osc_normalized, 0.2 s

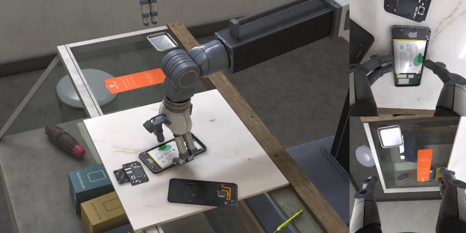R 641 -196 184, 0 0 -100, 0 100 0, 126, tips 0 -75 146, 12 74 147, -12 74 147. L 713 204 27, 2 -8 -100, 20 -98 8, 61, tips 0 43 139, 12 -36 135, -12 -36 135. Camera 1131 1116 971, -32 -70 -64, -92 39 4

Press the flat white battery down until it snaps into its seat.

[0.000, 0.000, 0.000, 0.000, 0.000, 0.000, -1.00, 0.000, 0.000, 0.000, 0.000, 0.000, 0.000, 0.000, 0.000, 0.000, 0.006, 0.000, 0.008, 0.000, 0.000, 0.000, -0.01, 0.000, -0.011, -0.005, 0.000, -0.009, 0.009, 0.000, -0.003, 0.009]
